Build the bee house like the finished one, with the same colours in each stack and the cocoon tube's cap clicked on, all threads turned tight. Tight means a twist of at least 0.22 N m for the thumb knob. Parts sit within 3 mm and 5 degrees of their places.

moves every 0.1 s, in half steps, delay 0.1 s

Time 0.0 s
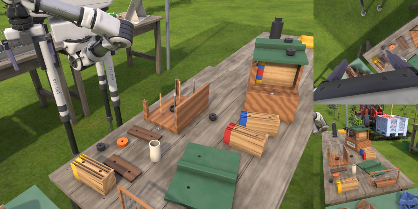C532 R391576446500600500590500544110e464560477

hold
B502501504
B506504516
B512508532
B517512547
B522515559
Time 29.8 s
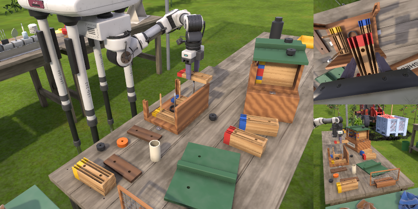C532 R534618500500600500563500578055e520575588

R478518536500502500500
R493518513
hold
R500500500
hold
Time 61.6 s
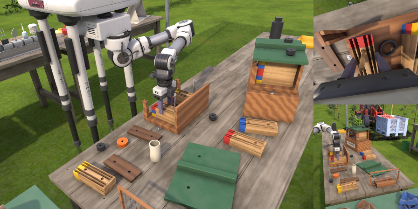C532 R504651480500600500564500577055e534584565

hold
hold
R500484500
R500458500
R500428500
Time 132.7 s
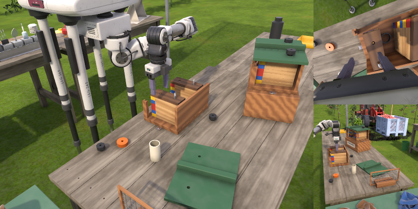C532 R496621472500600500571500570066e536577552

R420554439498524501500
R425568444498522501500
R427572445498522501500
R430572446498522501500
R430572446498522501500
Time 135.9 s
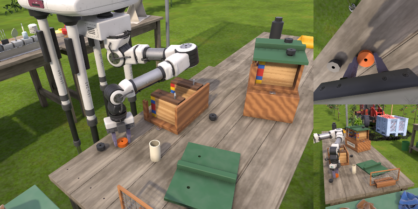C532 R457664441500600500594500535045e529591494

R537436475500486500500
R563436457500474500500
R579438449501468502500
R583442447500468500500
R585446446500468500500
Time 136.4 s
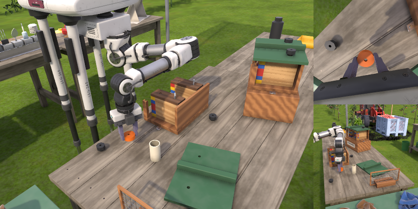C532 R466651435500600500588500547045e530585499

R586452443500466500500
R587464442500466500500
R584478444499466498500
R563494457499474498500
R538506474499484498500
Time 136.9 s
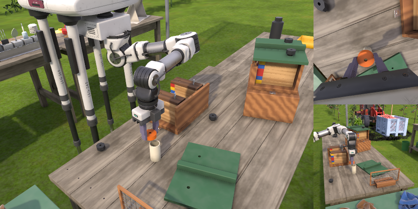C532 R490639420499600500569501572045e530581501

R517510489
hold
hold
hold
hold
R484510508
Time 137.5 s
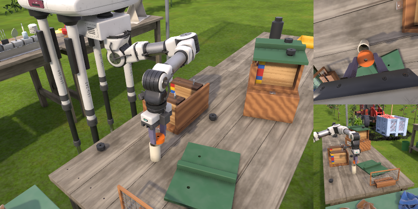C532 R495640416500600500564500577045e530582500

R472522516
R478524513
R492520506
hold
hold
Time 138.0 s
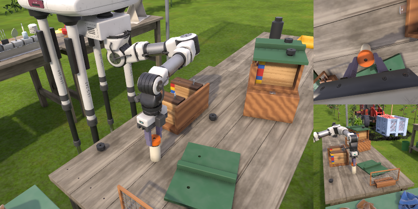C532 R491644418500600500564500577045e530583500

R500500500
hold
R500502500
R499506498
R499512498
R500516500
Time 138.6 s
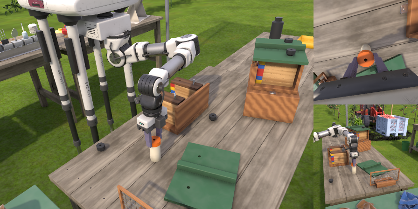C532 R491645418500600500564500577045e530583500

R501518502
R500520500
R500520500
R502528499
R502534499
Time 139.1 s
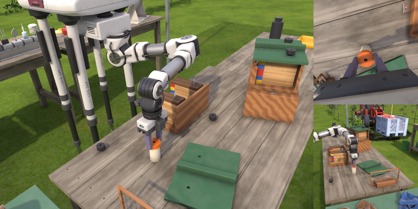C532 R491648418500600499564501577045e531585500

R502534499
hold
hold
R501506502
R502484504
R505446513501496502500
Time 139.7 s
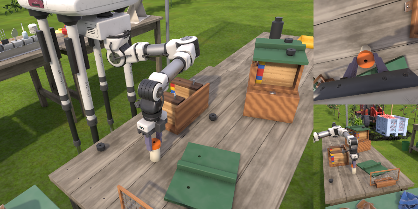C532 R491649418500600499564500577045e531586500

R510412529500490500500
R517406552500484500500
R523416571502480499500
R525420581503476501500
R526420583503476501500
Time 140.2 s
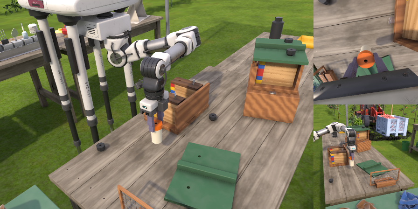C532 R494631428500600499556501583045e532576510

R526420583500476500500
R526422583500476500500
R526426588503474501500
R528432591503472501500
R531442596502470499500e483472605
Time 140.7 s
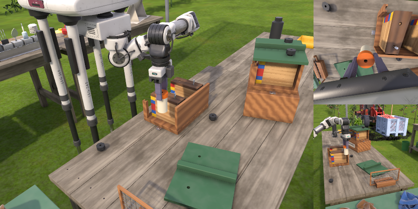C532 R500613447500600499539501592045e533566533

R533450602500470500500e480480611
R533468606500470500500
R535492610501468502500
R534520608503468501500
R533540602503468501500
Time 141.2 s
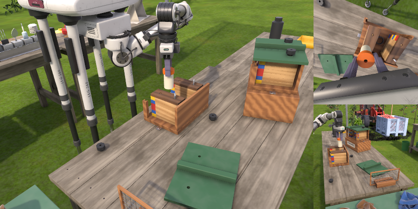C532 R509601475500600499511501599045e528564561

R528560587502474499500
R523578567500480500500e475546580
R513596538500488500500
R505602515
R499586503
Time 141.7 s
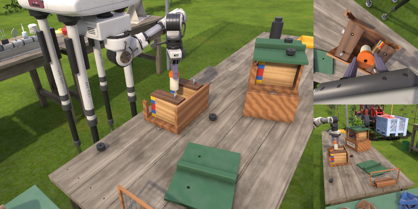C532 R515618495500600500490500600045e523575583

R499560498
R499530498
hold
R500500500
hold
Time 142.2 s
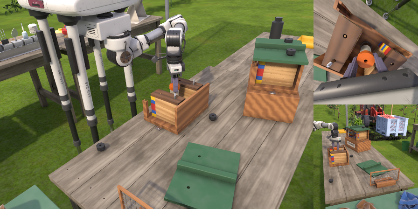C532 R515631495500600500490500599045e524581584

R500502500
R501518502
R503534501
R503544501
R502542499
R500536500
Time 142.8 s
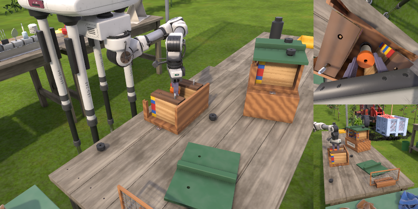C532 R516638495500600500490500599045e525584585

R500528500
R500522500
R500518500
R500512500
hold
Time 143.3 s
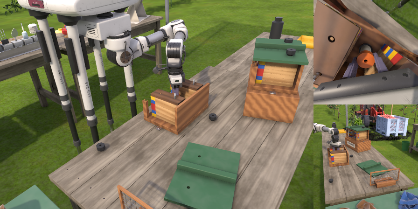C532 R516644495500600500490500600045e525587585

hold
R500502500500500500515
hold
hold
hold
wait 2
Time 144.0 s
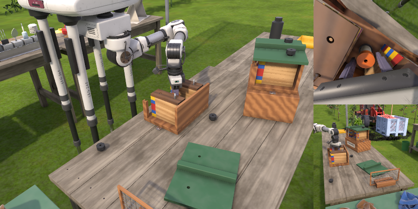C532 R516645495500600500490500600060e525588585

R500486500
R502462499
R502434499
R500412500
R501414502
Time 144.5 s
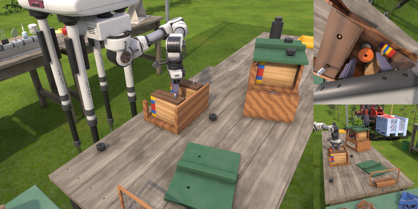C532 R516636495500600500490500599060e525585585

R498434501
R500460500
hold
hold
hold
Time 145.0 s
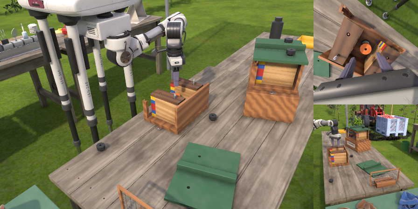C532 R516623495500600500490500600060e523578584

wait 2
B500496503
B500490508
B500483513
B501476519
B501470524
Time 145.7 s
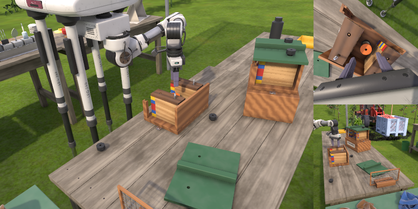C532 R515624495500600500488500599060e521578584

B502464528
B502461530
B502458532
B502458534
B502458534
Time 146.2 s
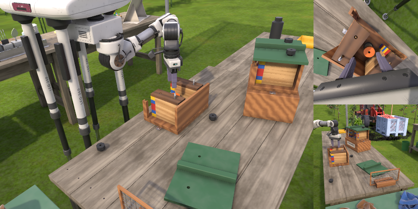C532 R512624491500600500478500598060e509578581

B502459533
R500500500 B502462530
B501466527
B501471523
B501477518
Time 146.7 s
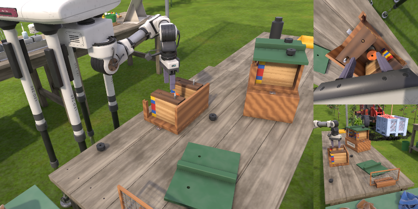C532 R509624487500600500468500595060e496578576

B501484513
B500491507
hold
hold
hold
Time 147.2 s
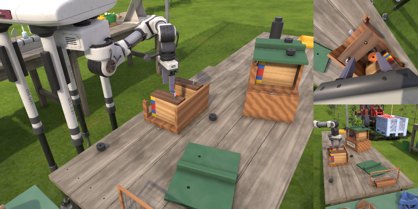C532 R508623486500600500464500593060e491578574

hold
hold
R496480484500504500480
R495462462500508500500
R488468428500516500500
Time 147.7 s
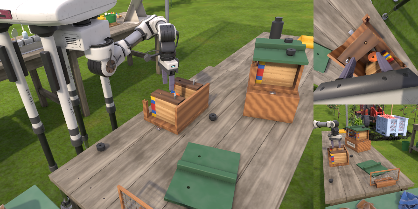C532 R508622485500600500465500594060e492577573

R482490402500522500500
R479506387500526500500
R480508385500526500500
R480508385500526500500
R481508382498524501500
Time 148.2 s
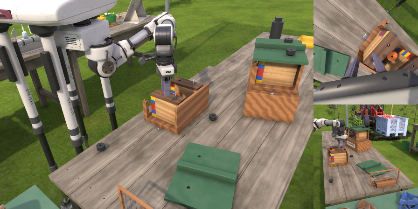C532 R504619461500600500482500598040e507571551

R482508384497524499500
R480508385497526499500
R480506385500526500500
R480506385500526500500
R480508385498526501500
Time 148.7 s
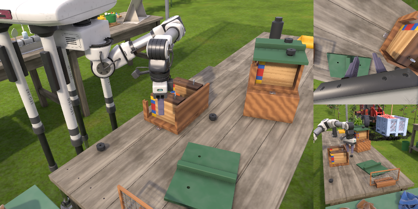C532 R499621434500600500503500600040e517569519

R480508385497526499500
R482508384497526499500
R482508384499526498500
R482508384500524500500
R482506384498524501500
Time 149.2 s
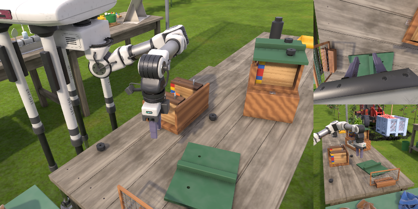C532 R493623402500600500527500596040e516572489

R482508384498526501500
R482508384497526499500
R482508384499526498500
R483508386499526498500
R483508386498526501500
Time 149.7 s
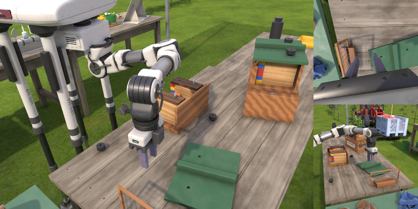C532 R489625375500600500546500589040e505576460

R484508389498524501500
R489506411497518499500
R493506441499512498500
R499502471499506498500
R502500490
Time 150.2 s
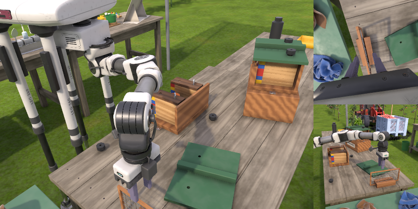C532 R484627348500600501563500578040e485581437

hold
hold
hold
hold
R502524499
R501546497498500501500
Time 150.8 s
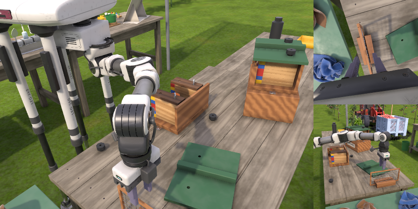C532 R484627347500600500564500577040e483582436

R502556499
R502546499500500500460
R500528500
hold
hold
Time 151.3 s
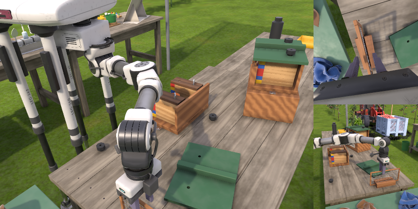C532 R484637347500600500564500577040e486587437

hold
hold
hold
hold
R500494500
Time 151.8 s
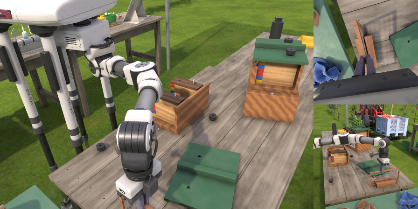C532 R484637347500600500564500577007e486587437

R500470500
R498440501500498500500
R500412509500492500500
R503398523500482500500
R510410555500456500500
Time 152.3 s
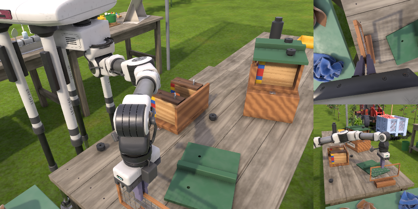C532 R484624348500600500561500579007e484582437

R512432586500430500500
R516452606501416502500e580448601
R514458612501410502500
R515460614501408502500
R515462614503408501500e552466604
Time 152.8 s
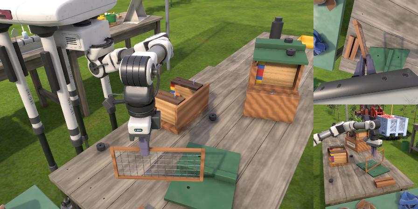C532 R487609370500600499501501600007e499568456

R515460614501410502500e547476602
R515460614501408502500e541488600
R516460613501408502500e533488602
R516462613501408502500e523482603
R515466614503408501500e521488604
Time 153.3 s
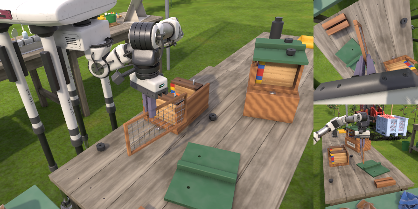C532 R491598399500600499429501570007e510562483

R516470615503406501500e512486608
R516476615501406502500e505488612
R516478615501406502500e500496612
R516482615501406502500e491492615
R516484615501406502500e479486618
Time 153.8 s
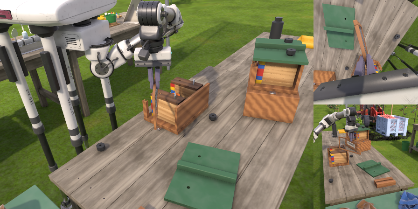C532 R495591428500600499400500496007e512559510

R516484615501406502500e479500614
R516484615501406502500e469500612
R517486614501406502500e451490616
R516484615503406501500e432480617
R513484614503406501500
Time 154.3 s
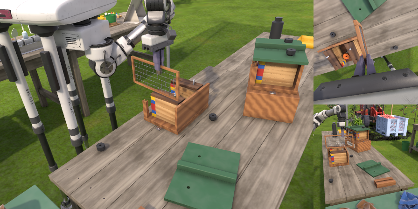C532 R499588454500600499429499430007e505557540

R515488614500406500500e419492606
R517502614500406500500e436522599
R520516615501408502500e446542592
R521524613501408502500e442548585
R521526613501406502500e422534582
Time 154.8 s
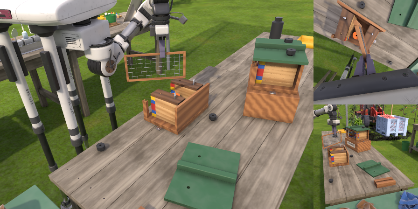C532 R503588486500600499512499401007e487559567

R516524613502406499500e401516575
R512526608502412499500e394510565
R506550582500434500500e407508547
R501576551501458502500e435516535
R500576522e468518521
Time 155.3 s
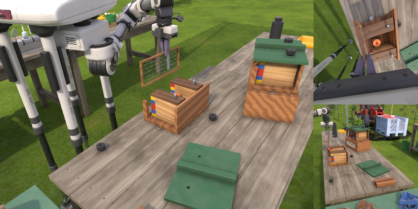C532 R506597511500600499574500433007e464565585

R501556506500494500500e490520512
R500528500e501514506
R499510498e502506504
hold
hold
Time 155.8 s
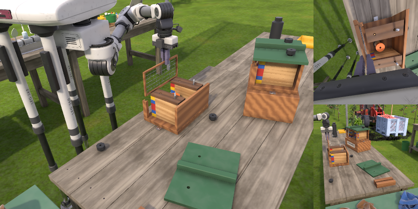C532 R506607513500600499578500437007e460568588

R503510501
R504522504500502500500
R504526503
R501522502
R500518500
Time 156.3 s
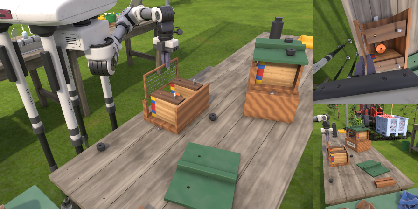C532 R507611513500600500577500436007e460570589

R500516500
R500512500
hold
hold
hold
R500520500
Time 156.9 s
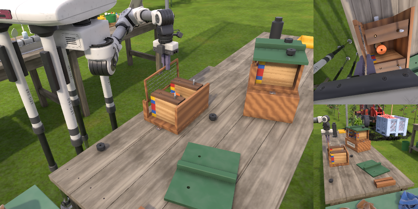C532 R507614513500600500577500436007e461571589

R500540500
R501558502
R501568502
R502572504
R502572504
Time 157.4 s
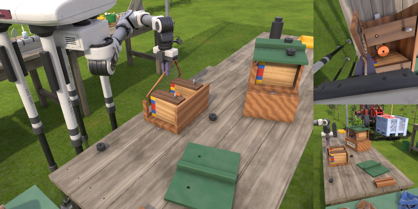C532 R507623513500600500577500436008e461575590

R501562502
R500550500
R500534500
hold
hold
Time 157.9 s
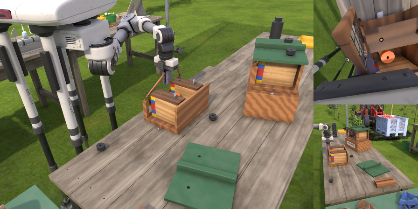C532 R507633513500600500577500436008e462579591

hold
R500508500
R500502500500500500510
R500502500500500500506
hold
hold
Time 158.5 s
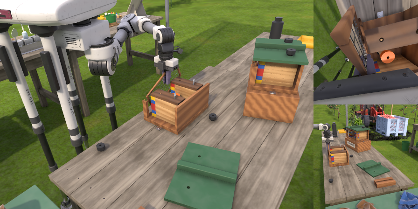C532 R507633513500600500577500436016e461579591

R502498499502500499500
R500490500508500494500
R499480498515500486500e508466485
R496472497521500480500e511452477
R498468496525500478500e515446472
